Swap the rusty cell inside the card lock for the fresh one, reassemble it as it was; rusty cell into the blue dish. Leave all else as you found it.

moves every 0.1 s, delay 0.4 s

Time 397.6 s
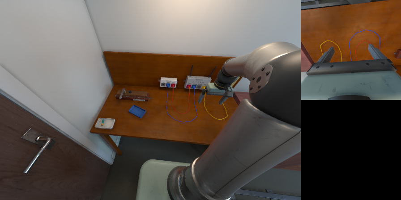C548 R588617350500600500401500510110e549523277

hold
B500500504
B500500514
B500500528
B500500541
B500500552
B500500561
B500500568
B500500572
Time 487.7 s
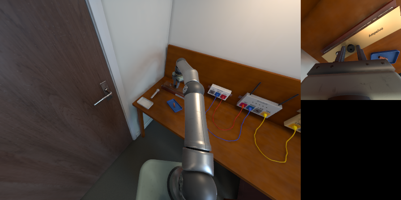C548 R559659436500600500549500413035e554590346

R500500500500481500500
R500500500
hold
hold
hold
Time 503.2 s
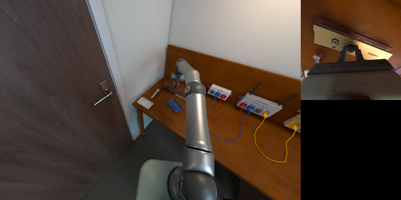C548 R559660436500600500598500479023e556591346

R500499500500555500500
R500499500500555500500
R500499500500555500500
R500499500500555500500
R500499500500555500500
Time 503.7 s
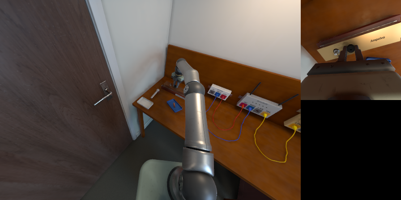C548 R559660436500600500553500415023e555590346

R500499500500554500500
R500499500500554500500
R500499500500555500500
R500499500499555500500
R500499500499555500500
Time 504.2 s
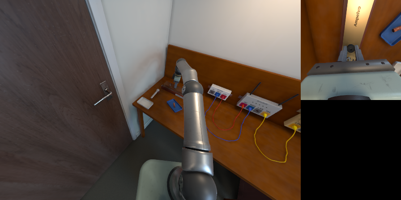C548 R559660436500600500453500412023e552589346

R500499500500555500500
R500500500500555500500
R500500500500555500500
R500500500500555500500
R500499500500555500500
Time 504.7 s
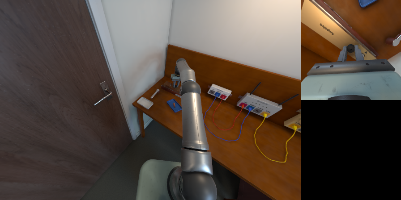C548 R559660436500600500400500497023e549590347

R500499500500554500500
R500500500500554500500
R500499500500555500500
R500499500500555500500
R500499500500555500500
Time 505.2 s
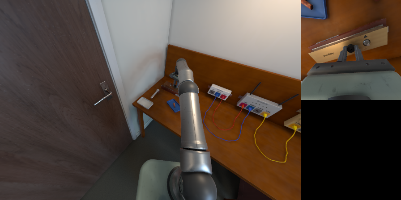C548 R559660436500600500457500590023e547590347

R500499500500553500500
R500499500500545500500
R500499500500534500500
R500499500500519500500
hold
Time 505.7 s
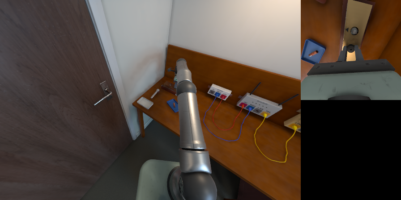C548 R559660436500600500548500588023e545590347

hold
hold
hold
hold
hold
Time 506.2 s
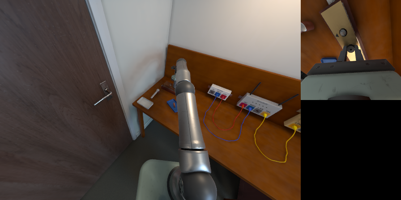C548 R559660436500600500585500553023e543591347

hold
R500499500500510500500
R500499500500520500500
R500499500500524500500
R500499500500522500500
R500499499500514500500
R500499499500506500500
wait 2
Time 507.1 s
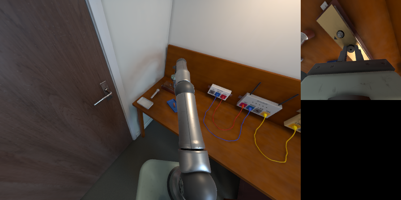C548 R559660436500600500595500532023e543591348

R500499500500502500514
hold
hold
hold
R500497500
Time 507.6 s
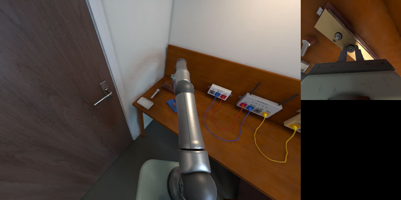C548 R559660436500600500598500521023e543590347

R500491500
R499484499500499500500
R497479498499498500500
R492480497498492500500
R485487495497482499500
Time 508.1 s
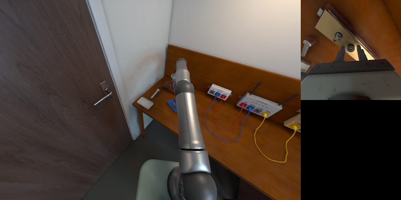C548 R559659436500600500598500520037e543590347

R478493493495472498500
R475497492494465496500
R475499491494462495515
R474499491494461494500e473493496
R475501493495461494500e470490494
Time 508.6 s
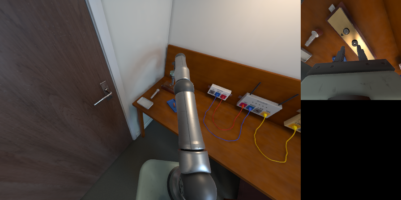C548 R554650434501600497592500539037e541587347

R476502494496461493500e470485491
R476502494498461492500e471479488
R475504495499461492500
R475505496500461492500
R474505497501461492500
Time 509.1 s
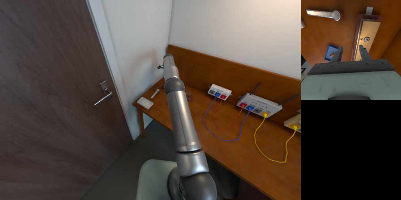C548 R540650430516598493542500591052e528584345

R474507498502461493500
R475509499503462493500
R477512501504465494500
R479515502504469495500
R487516503503478497500
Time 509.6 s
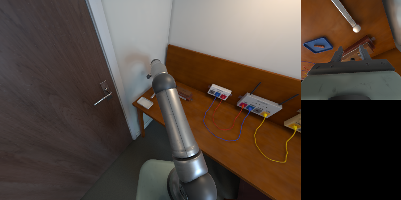C548 R526652428531594511468499595052e514571336

R494514504502488498500
R500510504
hold
R501500500500500501500
hold
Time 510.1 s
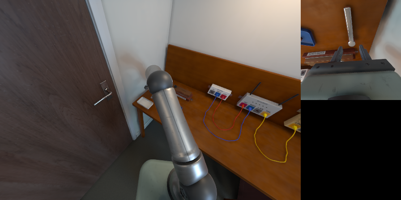C548 R516659429527590534423500563052e508564329

R500500500
hold
hold
hold
hold
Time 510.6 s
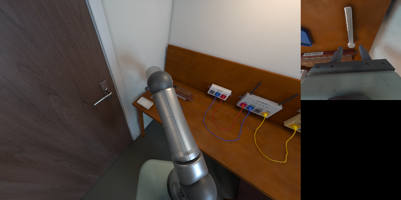C548 R517661429527590535421500562052e509565330

hold
R500500501
hold
R500501500
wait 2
R501504502
R503510504
R504515506
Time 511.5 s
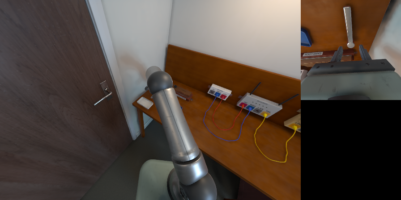C548 R516661430526590535421499562052e509565330

R505518507
R505517507
R505515505
R503510504500500499500
R502507503
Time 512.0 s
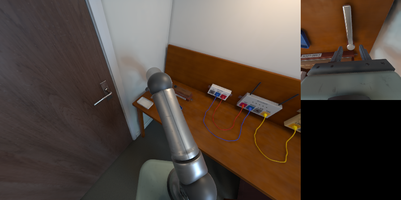C548 R517665431527590534421500562052e509568332

hold
hold
R500500500500500500460
R500500500500500500460
R500500500500500500460
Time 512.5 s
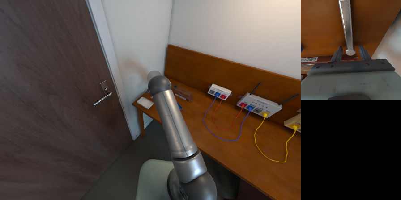C548 R519672434527590534421500562052e509574336

R500500500500500500472
hold
hold
R500494500
R500486500
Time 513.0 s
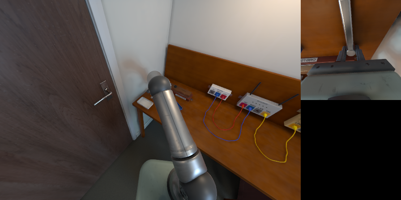C548 R520673434527590534421500562028e509574336

R500474499
R501463500499500501500
R507457503497500503500
R517458506495500504500
R529465510494500504500
R537474514494500504500
R543487517495500505500
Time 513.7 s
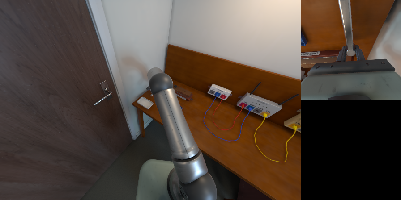C548 R520662434527590534421500562028e511568333

R545497517495500505500
R539507514495500504500
R529514511497500503500
R516515506499500501500
R506513502
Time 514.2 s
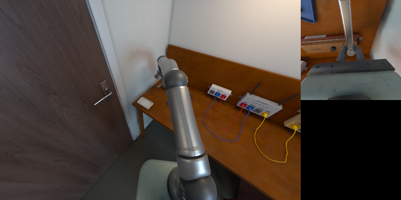C548 R536646440520595525421500562028e527569338

R500507500500500500500
R500503500
hold
hold
hold
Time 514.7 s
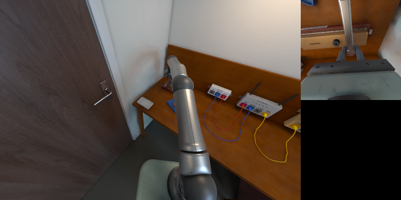C548 R550652445515597520421500562028e537580344

R500501500
R500503500
R500505500
R500505500
R500505500
R500505500
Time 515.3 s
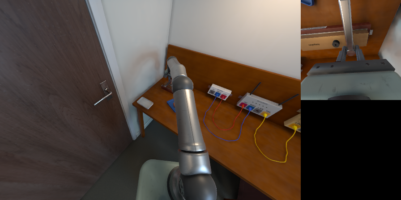C548 R550653445515597520421500562028e537581344

hold
hold
hold
R500502500
R500506500
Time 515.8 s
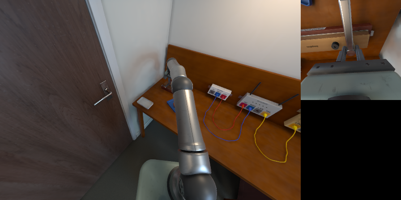C548 R550656445515597520421500562028e537582345

R500508500
R500509499
R500510499
R500514500
R500517500
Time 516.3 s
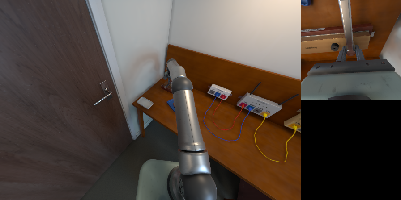C548 R550658445515597520421500562028e537583345

R500520500
hold
R500520500
hold
hold
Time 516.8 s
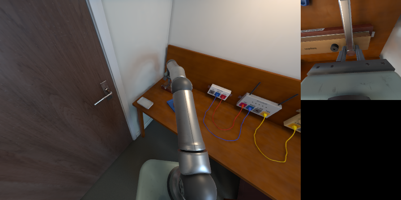C548 R550659446516597521421499562028e537583346

R500516500
R500513500
R500508500
R500504500
R500500500
R500498500
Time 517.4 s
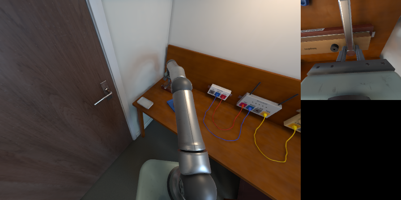C548 R550659446516597521421500562028e537583346

R500497500
hold
hold
R500497500499500501524
hold
hold
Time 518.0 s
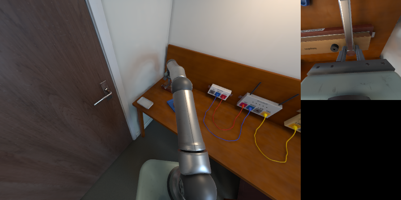C548 R550659445516597520421500562028e537582345

hold
R499499499
R499493498
R497484496
R496474494
R494466488
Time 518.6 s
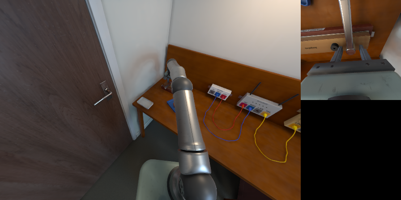C548 R550658445515597519421500562052e537583345

R494465479
R494468472
R495474470
R496482475
R497489483
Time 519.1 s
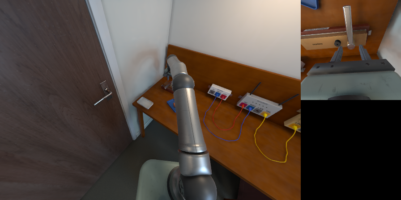C548 R548647442515597519421500562052e536574341

R499495491
hold
hold
hold
hold
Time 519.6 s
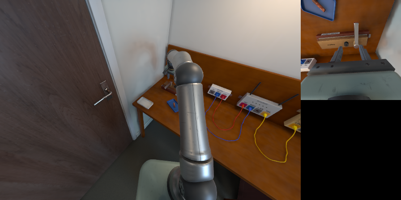C548 R545634428515597519421499562052e534555329

hold
hold
hold
hold
hold
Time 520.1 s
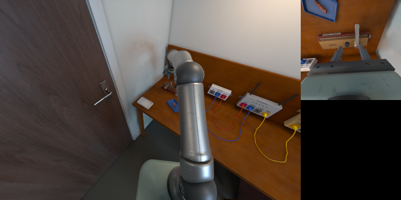C548 R545634428515597519421500562052e533555329

hold
hold
hold
hold
hold
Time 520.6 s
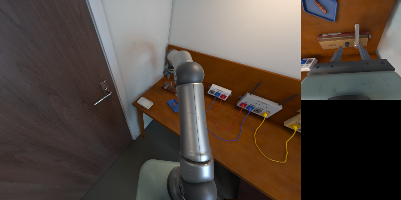C548 R545634428515597519421500562052e533555329

done
